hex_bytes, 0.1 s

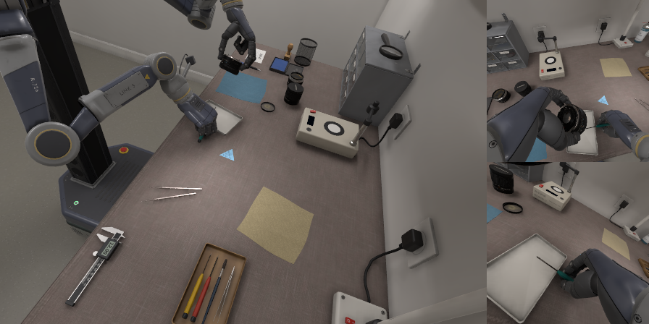R -30 580 623, 7 98 17, 92 0 -39, 0, tips 15 41 124, 24 53 126, 6 52 125, -10 40 66, -21 39 59. L 29 397 735, -30 85 -43, -95 -25 18, 55, tips 15 -14 124, 24 -83 125, 6 -84 125, -10 -43 55, -22 -42 51. Camera 596, 12 75 65, 99 -16 0

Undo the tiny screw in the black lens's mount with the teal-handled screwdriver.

800800800800800800FFF8058547E17F67DD7F07FB7CB7E78018007E57FE8007EC800800800800800800962800800800800800800800800800800800800800800800
